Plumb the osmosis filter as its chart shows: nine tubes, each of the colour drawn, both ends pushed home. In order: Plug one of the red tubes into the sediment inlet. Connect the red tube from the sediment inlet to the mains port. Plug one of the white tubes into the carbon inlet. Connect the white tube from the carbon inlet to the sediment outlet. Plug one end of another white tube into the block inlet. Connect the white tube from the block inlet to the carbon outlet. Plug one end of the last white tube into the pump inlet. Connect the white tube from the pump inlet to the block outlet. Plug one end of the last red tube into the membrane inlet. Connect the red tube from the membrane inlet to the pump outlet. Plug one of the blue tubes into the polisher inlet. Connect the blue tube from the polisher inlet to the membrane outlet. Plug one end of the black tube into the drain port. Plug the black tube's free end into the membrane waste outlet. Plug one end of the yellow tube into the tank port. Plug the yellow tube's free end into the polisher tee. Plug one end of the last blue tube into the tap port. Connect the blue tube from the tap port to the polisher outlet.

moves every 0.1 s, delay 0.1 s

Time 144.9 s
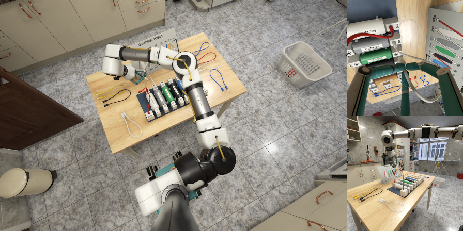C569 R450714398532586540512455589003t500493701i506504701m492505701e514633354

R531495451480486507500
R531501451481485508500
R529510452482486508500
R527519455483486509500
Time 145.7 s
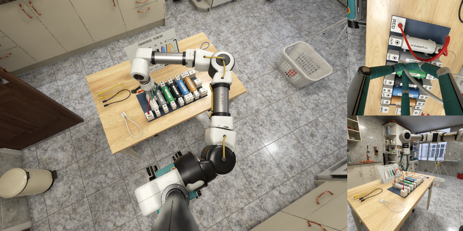C569 R466721367506599508485493599003t500493701i507504701m492505700e550640358

R507549487494495504500e516526499
R504543491
R502533495498498502500
R501523496
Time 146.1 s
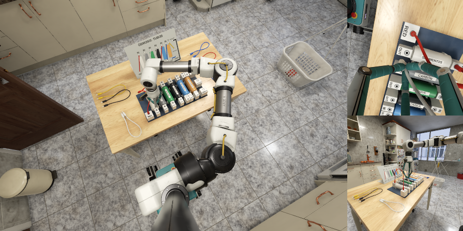C569 R469737361501600500479500598003t500493701i506504701m492505700e556649358

R500513497
R500505498
hold
hold
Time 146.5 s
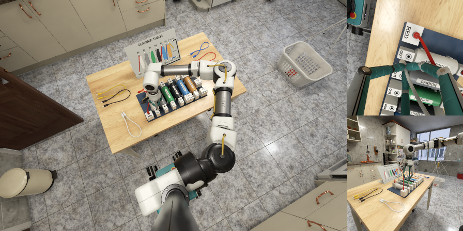C569 R469743360500600499478501598003t500493701i506504701m492505700e556652358

hold
hold
R499499499
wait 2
R499499499
R496500500
R491503503
R488506505
R487509506
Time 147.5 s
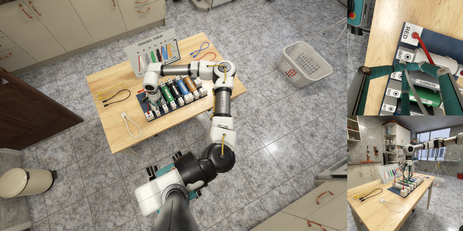C569 R468744361500600499478500598003t500493701i506504701m492505700e555653358

R490510504
R494510503
R499509501501500500500
R502507499
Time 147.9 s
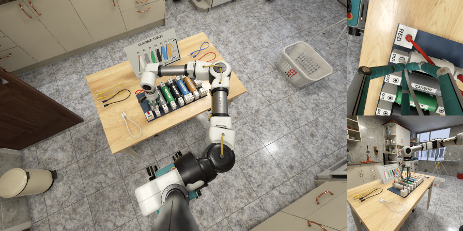C569 R465747363500600499478501598003t500493701i506504701m492505700e552655359

R504505496
R506503493
R507504493
R506507494
